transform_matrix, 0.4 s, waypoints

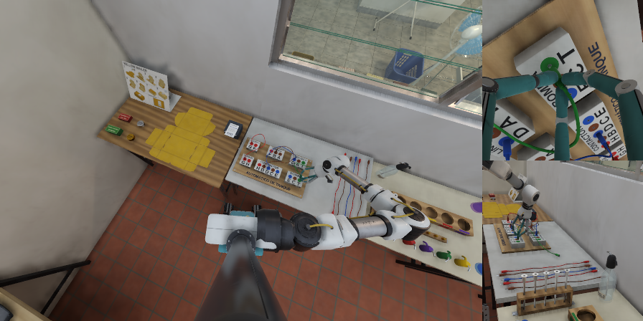R 355 -395 100, -9 38 -92, -18 90 39, 6, tips 0 -13 201, 6 2 201, -9 4 202. Base. Camera 30 -8 1208, 36 3 -93, 8 -100 -1
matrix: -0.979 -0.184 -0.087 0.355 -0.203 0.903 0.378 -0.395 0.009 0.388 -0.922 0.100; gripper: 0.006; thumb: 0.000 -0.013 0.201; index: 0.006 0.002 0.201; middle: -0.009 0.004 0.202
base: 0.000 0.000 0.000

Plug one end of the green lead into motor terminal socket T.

matrix: -0.979 -0.184 -0.087 0.356 -0.203 0.903 0.378 -0.394 0.009 0.387 -0.922 0.093; gripper: 0.000; thumb: 0.000 -0.008 0.199; index: 0.005 0.001 0.200; middle: -0.005 -0.002 0.200
